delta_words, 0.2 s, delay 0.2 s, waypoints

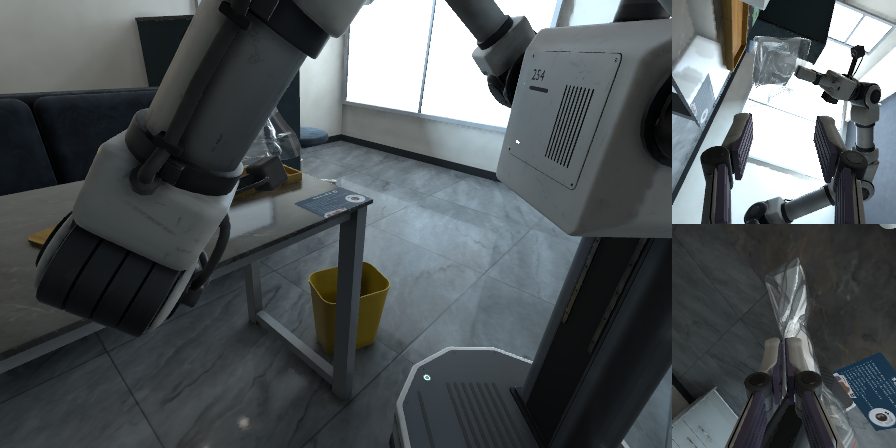R -185 111 693, -2 90 -43, -10 42 90, 1. L -160 141 394, -17 8 98, -30 -95 3, 49. Camera 1096, 2 45 89, 100 -4 0

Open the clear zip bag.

R right 10 up 14 near 25 tipnear 5 cw 3 tipright 3 close 1 L left 10 up 18 away 31 tipnear 7 cw 11 tipleft 16 close 5
